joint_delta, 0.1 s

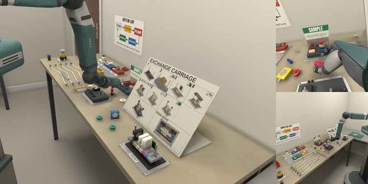R joints 30 80 93 -51 61, 618 -282 47, 72 19 -67, 27 -96 2, 32, tips 15 14 124, 15 78 125, 6 44 68. Torso joints 836. Base. Camera -479 -528 541, 90 8 -42, 12 -99 7

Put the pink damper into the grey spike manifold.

R499462517529374504t500498500i500504500m500500506 B500500500
